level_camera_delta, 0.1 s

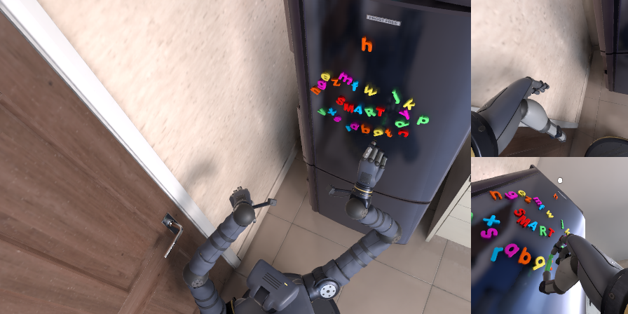R 211 1252 676, 47 0 88, 0 -100 0, 24, tips 16 19 107, 16 73 108, 6 43 71, -10 41 63, -21 40 57. L -245 1459 575, 0 100 0, 28 0 -96, 96, tips 15 12 123, 21 -106 124, 4 -106 125, -13 -107 122, -28 -104 102. Camera 2397, -18 87 47, 98 20 0

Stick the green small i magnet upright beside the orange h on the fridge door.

R492494505500500500498t500500499i500499499m500500499l500500500 L500500500
